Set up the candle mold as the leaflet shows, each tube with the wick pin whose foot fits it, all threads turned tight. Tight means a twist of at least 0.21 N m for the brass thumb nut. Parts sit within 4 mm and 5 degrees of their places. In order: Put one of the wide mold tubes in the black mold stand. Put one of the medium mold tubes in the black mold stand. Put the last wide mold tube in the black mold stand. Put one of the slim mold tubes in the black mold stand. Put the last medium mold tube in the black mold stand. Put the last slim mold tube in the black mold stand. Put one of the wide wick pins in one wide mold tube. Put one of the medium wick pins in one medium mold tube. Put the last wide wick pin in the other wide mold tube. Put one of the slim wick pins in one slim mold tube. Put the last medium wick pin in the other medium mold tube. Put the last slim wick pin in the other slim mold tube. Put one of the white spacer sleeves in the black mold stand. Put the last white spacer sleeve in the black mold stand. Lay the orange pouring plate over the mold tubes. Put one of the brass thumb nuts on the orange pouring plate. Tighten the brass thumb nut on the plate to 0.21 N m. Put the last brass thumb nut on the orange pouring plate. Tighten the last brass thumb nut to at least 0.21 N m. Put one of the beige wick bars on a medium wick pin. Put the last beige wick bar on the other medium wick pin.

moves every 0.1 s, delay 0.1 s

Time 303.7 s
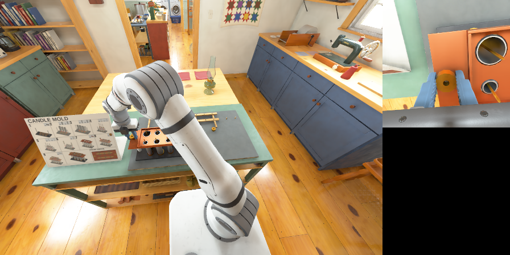C549 R419649360500600500600500498027e481541312 E493549

R500501500500558500500
R500501499500558500500
R500501499500558500500
R500501500500558500500
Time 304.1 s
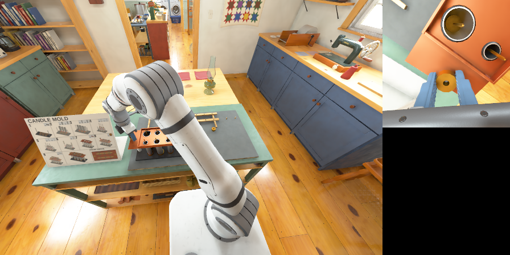C549 R419649360500600500558500419027e481541311 E493549

R500501500500557500500
R500501500500557500500
R500501500500555500500
R500501500500543500500
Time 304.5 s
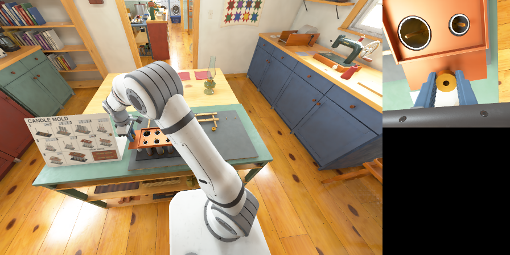C549 R419649360500600500481500402027e480541312 E493549

R500501500500528500500
R500501500500514500500
hold
hold
